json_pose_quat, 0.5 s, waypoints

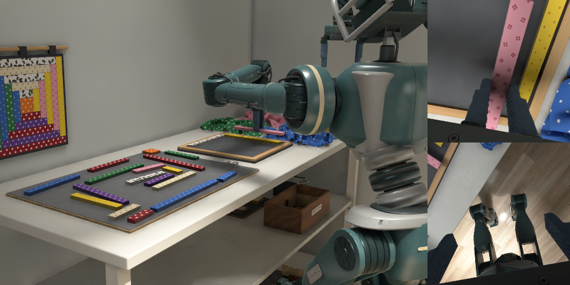R 349 -47 312, 0 0 -100, 0 -100 0, 110. L 532 164 73, 0 0 -100, 67 -75 0, 21. Base. Camera -1129 782 419, 94 -26 -22, -26 -97 1
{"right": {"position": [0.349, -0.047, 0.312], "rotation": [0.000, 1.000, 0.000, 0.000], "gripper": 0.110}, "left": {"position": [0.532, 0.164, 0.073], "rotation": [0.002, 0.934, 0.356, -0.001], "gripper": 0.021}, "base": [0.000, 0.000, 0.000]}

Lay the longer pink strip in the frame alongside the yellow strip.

{"right": {"rotation": [0.000, 1.000, 0.000, 0.001]}, "left": {"position": [0.557, 0.175, 0.059], "rotation": [-0.005, 0.936, 0.352, -0.005], "gripper": 0.015}}
